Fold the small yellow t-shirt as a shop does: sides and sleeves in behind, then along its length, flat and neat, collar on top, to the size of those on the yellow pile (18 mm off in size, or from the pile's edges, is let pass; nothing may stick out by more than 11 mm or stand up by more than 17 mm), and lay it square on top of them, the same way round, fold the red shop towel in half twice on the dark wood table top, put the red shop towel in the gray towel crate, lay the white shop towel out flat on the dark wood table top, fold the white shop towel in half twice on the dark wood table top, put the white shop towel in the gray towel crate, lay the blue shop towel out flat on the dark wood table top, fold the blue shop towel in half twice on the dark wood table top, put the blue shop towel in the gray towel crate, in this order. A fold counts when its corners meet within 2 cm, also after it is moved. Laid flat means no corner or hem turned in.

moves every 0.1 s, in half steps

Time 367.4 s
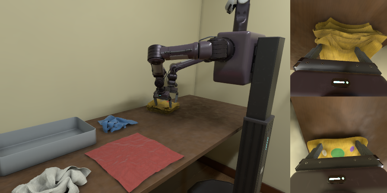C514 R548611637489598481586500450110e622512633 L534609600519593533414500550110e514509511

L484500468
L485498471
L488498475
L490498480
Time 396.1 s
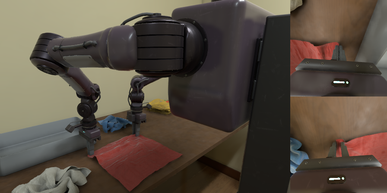C514 R488618491498600492571496430015e554513490 L441618441501600502428500570001e441506378

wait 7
R502506500500500500495
hold
R504506499500500500495
R504506499502500500504
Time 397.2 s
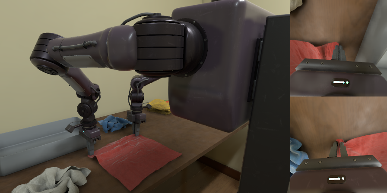C514 R488618491498600492571495430010e554513489 L441618441501600502428500570001e441506378

hold
hold
R502506500500500500492
R502506500500500500504
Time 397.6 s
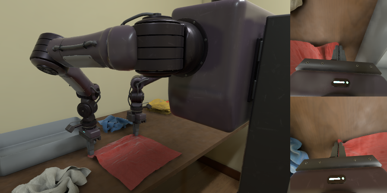C514 R488618491498600492571496430003e554513489 L441618441501600502428500570001e441506378

hold
hold
R504506499500500500495
hold
hold
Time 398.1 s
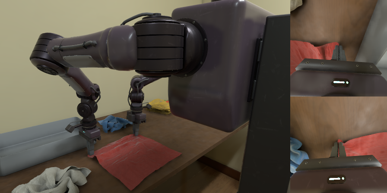C514 R487618491498600492571496430004e554513489 L441618441501600502428500570001e441506378

hold
hold
hold
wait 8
R506490499 L501488494
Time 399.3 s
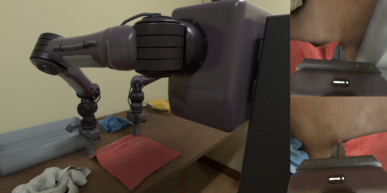C514 R488618491498600492571496430003e554513490 L441618440501600501428500570001e441506378

R507472495 L503468493502500500500
R510448492502500502500 L509448487
R517432485503500505500 L516434481504500501500
R524432480503500505500 L523432478504502501500
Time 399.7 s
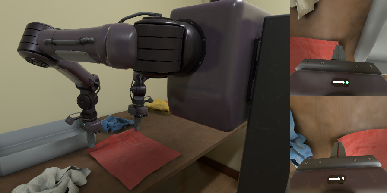C514 R490607489495600493571499430003e560508493 L443606438501600504429498570001e438500372

R527438477503500505500 L525436474506502501500e490464466
R532444472503500507500 L530442469506500503500e490466459
R537448466503500507500 L537448464507500503500e489474451
R542456461503500507500 L542456459508500502500e491482451
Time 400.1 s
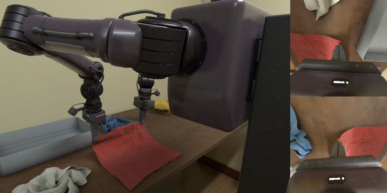C514 R497595482491599496571504430003e571503497 L450594431499600510429492570001e435493361

R545462458504498509500 L545462456508500502500e493486452
R548468454504498509500 L548468454508500502500e496488456
R550474455505500507500 L550474453507502503500
R550482453505500507500 L550480451507502503500
